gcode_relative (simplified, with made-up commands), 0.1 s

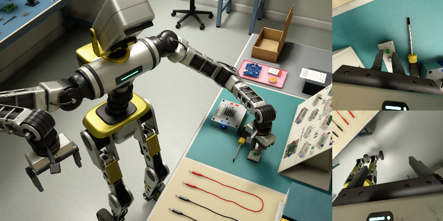R 310 -394 1199, 0 0 -100, 0 -100 0, 110. L 502 307 898, 0 0 -100, -99 11 0, 23. Base. Camera 936 -515 2005, -54 45 -71, 65 76 -2

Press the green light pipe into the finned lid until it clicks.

T2 G91 G1 X-0.3 Y0.3 Z-6.0
